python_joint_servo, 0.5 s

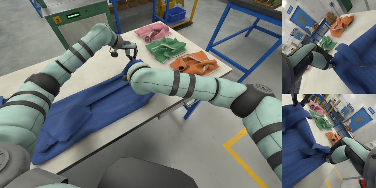R joints 83 15 -68 97 90 -148 165, 494 52 892, 12 -5 -99, 93 -35 13, 4, tips 12 28 105, 14 45 106, 4 45 104. L joints 60 49 -33 79 96 -70 1, 646 203 894, 9 -8 -99, -70 71 -13, 3, tips 13 -27 105, 19 -42 105, 3 -44 105. Torso joints 198. Base. Head 14 46. Camera 165 22 1306, 53 17 -83, 24 -97 -4
right.servo_j([1.452, 0.259, -1.195, 1.692, 1.573, -2.590, 2.887])
right.gripper.move(0.004)
right.move_thumb(0.012, 0.028, 0.105)
right.move_index(0.014, 0.045, 0.106)
right.move_middle(0.004, 0.045, 0.104)
left.servo_j([1.051, 0.858, -0.577, 1.376, 1.671, -1.224, 0.023])
left.gripper.move(0.003)
left.move_thumb(0.013, -0.027, 0.105)
left.move_index(0.019, -0.042, 0.105)
left.move_middle(0.003, -0.044, 0.105)
torso.move(0.198)
base.move(0.000, 0.000, 0.000)
head.move(0.250, 0.801)

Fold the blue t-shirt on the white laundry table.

right.servo_j([1.813, 0.293, -1.395, 1.777, 1.800, -2.436, 3.004])
right.gripper.move(0.000)
right.move_thumb(0.015, 0.048, 0.097)
right.move_index(0.017, 0.030, 0.100)
right.move_middle(0.004, 0.041, 0.102)
left.servo_j([1.011, 1.001, -0.487, 1.522, 1.791, -1.250, 0.052])
left.gripper.move(0.000)
left.move_thumb(0.015, -0.051, 0.096)
left.move_index(0.016, -0.030, 0.100)
left.move_middle(0.004, -0.037, 0.102)
